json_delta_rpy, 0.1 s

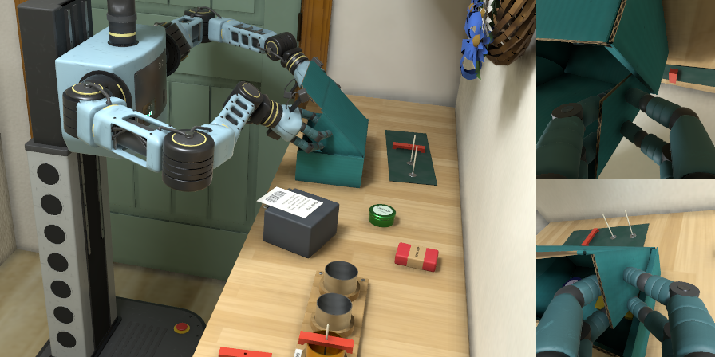R 510 47 117, 76 45 -47, 35 -89 -28, 0, tips 18 -9 132, 19 5 128, -19 9 131, -19 -8 132. L 509 273 119, 77 -45 -46, 35 89 -28, 0, tips 18 7 129, 19 -8 131, -19 -11 131, -19 2 126. Base. Camera 673 -1438 785, -17 87 -47, 98 21 5

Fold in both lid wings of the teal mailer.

{"right": {"position": {"x": -3.0, "y": -1.6, "z": 0.6}, "grip": 0.01, "thumb": {"thumb_x": 0.0, "thumb_y": -2.2, "thumb_z": 0.0}, "index": {"index_x": 0.0, "index_y": 2.5, "index_z": -0.1}, "middle": {"middle_x": 0.0, "middle_y": 2.6, "middle_z": 0.2}, "ring": {"ring_x": 0.0, "ring_y": -2.2, "ring_z": 0.1}}, "left": {"position": {"x": 0.5, "y": 0.4, "z": -0.4}}}
